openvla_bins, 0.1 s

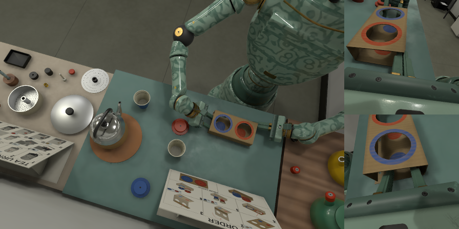R 191 45 1059, 76 45 47, -33 89 -33, 36. L 379 46 1044, -89 -16 42, 32 -89 33, 1. Base. Camera 1019, 5 -34 -94

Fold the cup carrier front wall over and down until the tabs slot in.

128 128 128 128 128 128 84 128 128 128 128 128 128 2 128 128 128
